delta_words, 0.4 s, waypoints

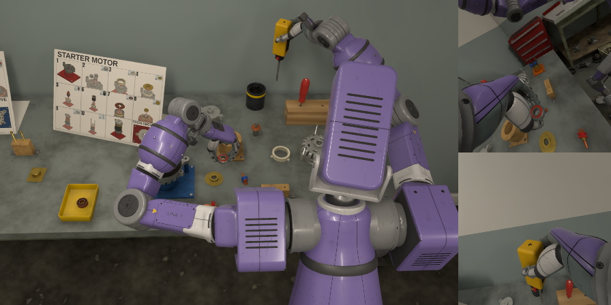R 181 724 1166, -64 71 30, 30 -13 95, 34, tips 24 28 127, 21 79 127, 3 75 128, -13 71 123. L 2 970 886, 0 100 0, -97 1 -25, 27, tips 15 -25 124, 24 -67 126, 6 -67 125, -10 -43 56. Base. Camera 1151, 2 73 68, 100 -2 0

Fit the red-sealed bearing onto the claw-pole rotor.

R up 1 close 15t495540484i500484498m501486497r501489498 L left 150 up 60 away 34 ccw 12 close 14t502478493i498513496m500509496r500500500 B500500500
